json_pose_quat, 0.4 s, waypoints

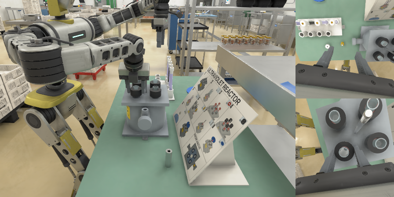R 389 -53 198, -8 33 -94, 97 23 -1, 47. L 419 230 332, 0 0 -100, 1 -100 0, 58. Base. Camera 641 -725 523, -26 85 -45, 96 29 1
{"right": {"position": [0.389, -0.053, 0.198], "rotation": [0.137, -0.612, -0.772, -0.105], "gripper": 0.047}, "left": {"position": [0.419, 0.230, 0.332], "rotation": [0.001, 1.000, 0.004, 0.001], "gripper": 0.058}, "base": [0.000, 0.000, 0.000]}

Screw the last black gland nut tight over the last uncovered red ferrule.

{"right": {"position": [0.385, -0.052, 0.197], "rotation": [0.084, -0.864, -0.472, -0.151], "gripper": 0.037}}
